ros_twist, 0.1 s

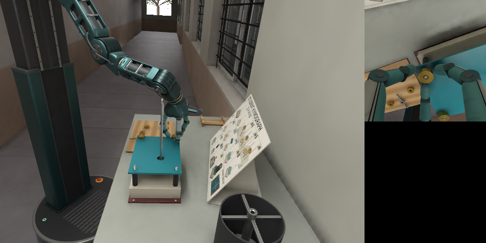R 562 66 132, -1 -1 -100, -31 -95 1, 39, tips 0 -28 152, 24 14 152, -24 14 152. Base. Camera 954 -629 586, -42 80 -44, 87 49 6

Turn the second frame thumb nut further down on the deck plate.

twist: {linear: {x: -0.012, y: 0.058, z: -0.001}, angular: {x: 0.00, y: 0.00, z: 0.00}}
gripper: {position: 0.039}
thumb: {thumb_x: 0.000, thumb_y: 0.000, thumb_z: 0.000}
index: {index_x: 0.000, index_y: 0.000, index_z: 0.000}
middle: {middle_x: 0.000, middle_y: 0.000, middle_z: 0.000}
cmd_vel: {linear: {x: 0.000, y: 0.000}, angular: {z: 0.00}}
